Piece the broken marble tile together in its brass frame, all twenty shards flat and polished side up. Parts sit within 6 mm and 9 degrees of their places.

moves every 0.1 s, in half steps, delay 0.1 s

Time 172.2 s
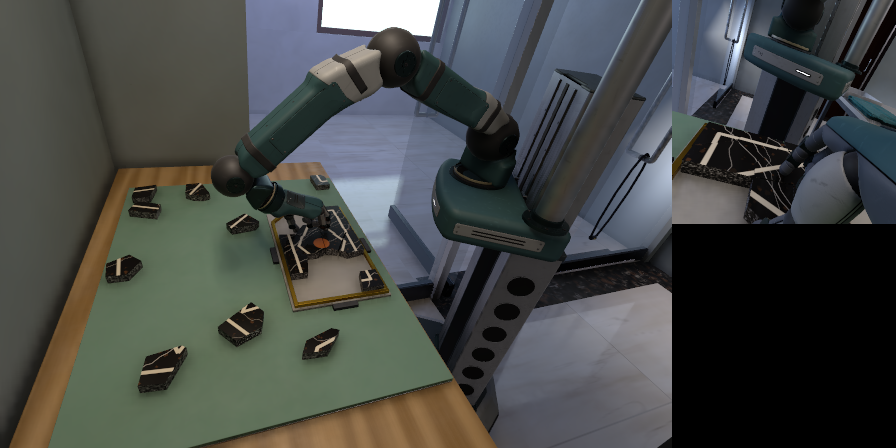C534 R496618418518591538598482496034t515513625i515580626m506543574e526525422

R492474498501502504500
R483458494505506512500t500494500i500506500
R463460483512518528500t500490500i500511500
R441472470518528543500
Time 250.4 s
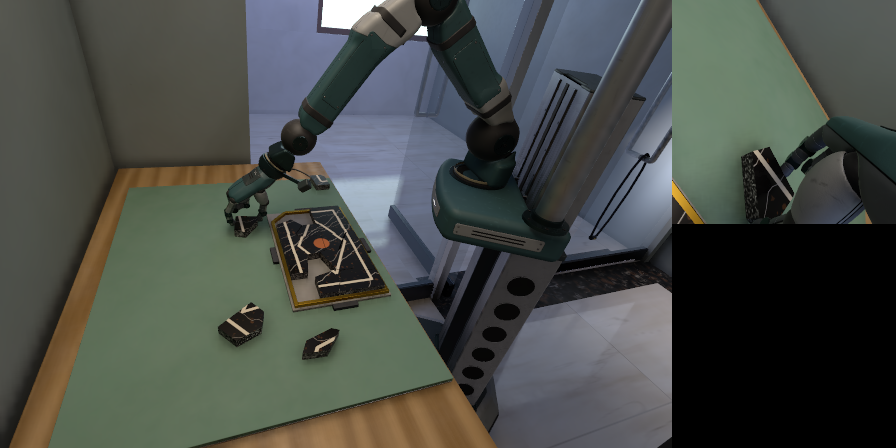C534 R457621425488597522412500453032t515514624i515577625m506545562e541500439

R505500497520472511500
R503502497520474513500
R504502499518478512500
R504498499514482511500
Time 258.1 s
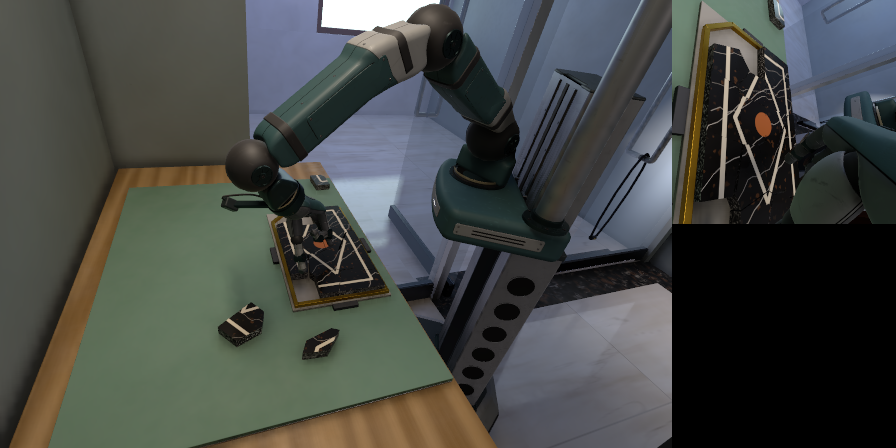C534 R499608383531592476546508589061t515495625i515598625m506544574e538515411

R477494482455450506500
R477496482457450508500
R477496482461448509500
R478496480464446512500
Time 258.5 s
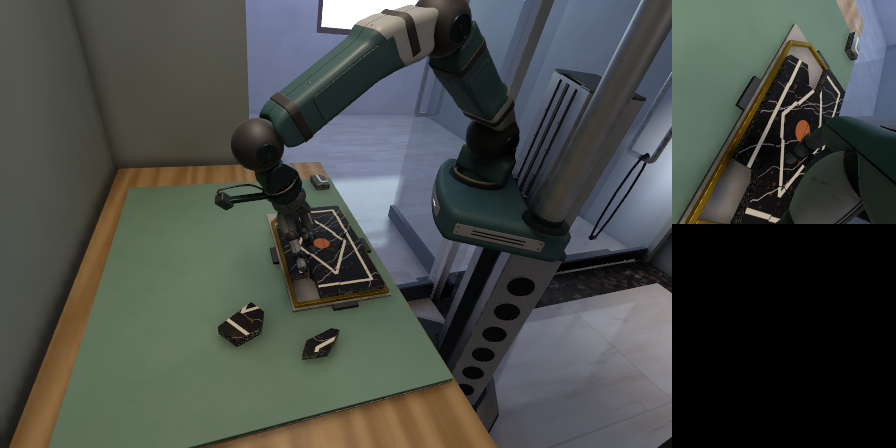C534 R495607379540583460510539592061t515495624i515599625m506544574e541510414

R476498478466444512500
R478498478470444515500
R479500476472442516500
R479500476473440516500
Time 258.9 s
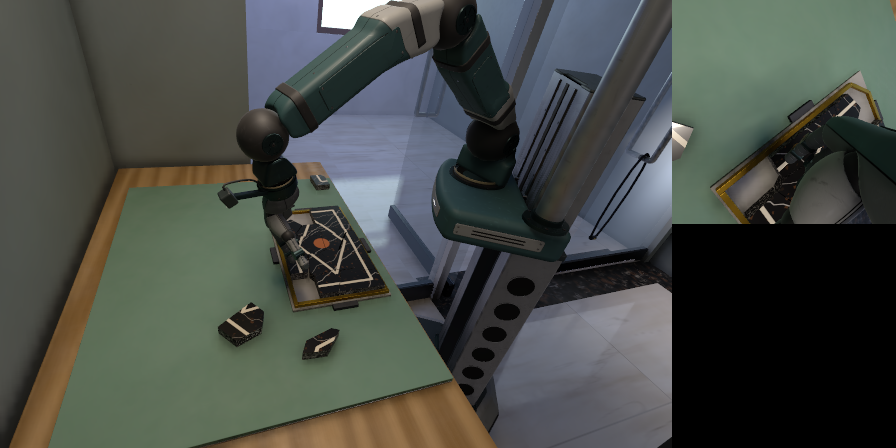C534 R490606374549577460470559575061t515495624i515599625m506544574e543507416

R479500476477440519500
R479500476479440520500
R481498475482440523500
R481500475484442523500
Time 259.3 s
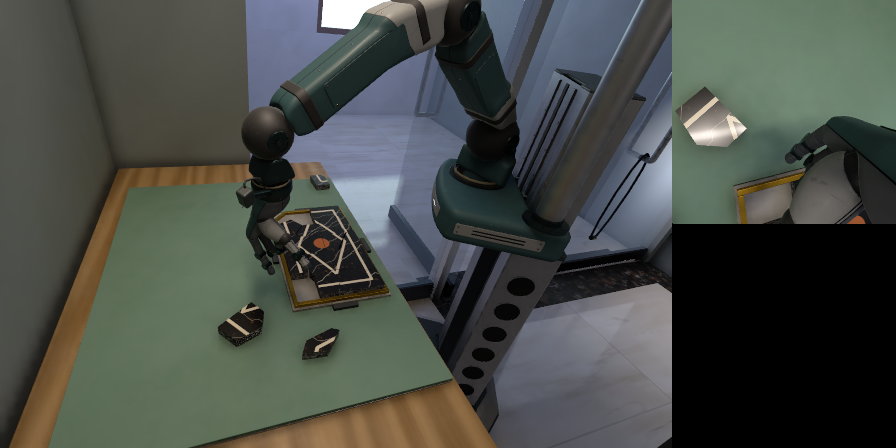C534 R486606369555578471434562543061t515495624i515599625m506544574e544505416

R483500475488440524500
R483500475490440524500
R486500474492440527500
R486502474493440529500
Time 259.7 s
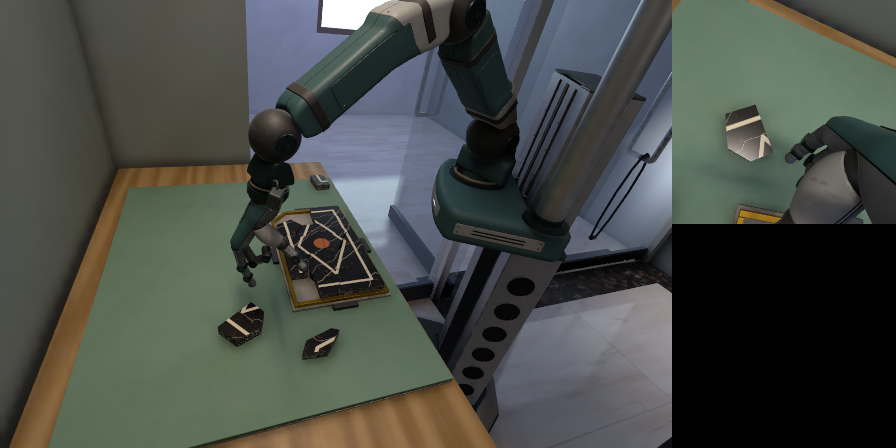C534 R481607364548587490412548497061t515495624i515599625m506544574e546504416

R488504474495442530500
R487504476499442531500
R489506477500442533500
R490506475502444533500
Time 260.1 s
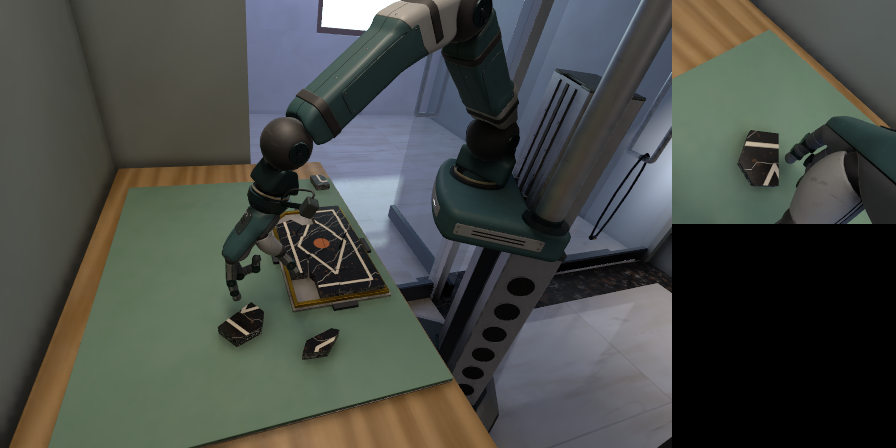C534 R478608359531595504412530462061t515495624i515599625m506544574e547504415

R491508475504444534500
R491510475506446536500
R493512478507446539500
R493516478507448539500
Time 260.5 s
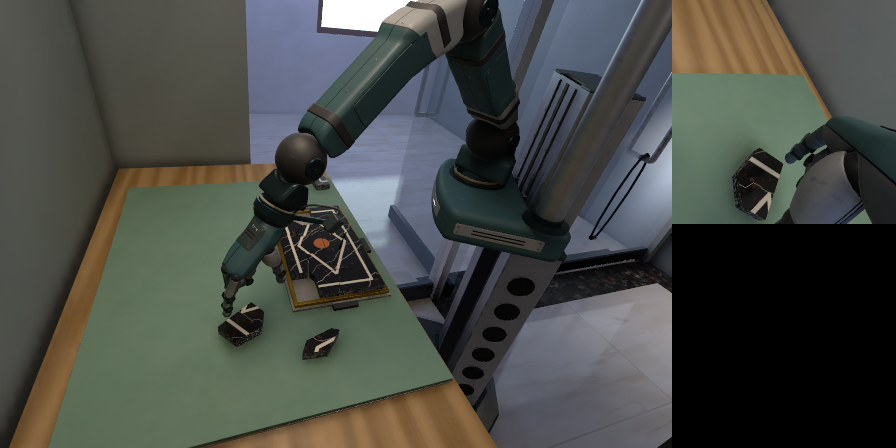C534 R475610355501599514430511429061t515495624i515599625m506544574e549503413

R493522478509452539500
R494530484509462533500
R496534489507474524500
R499524494
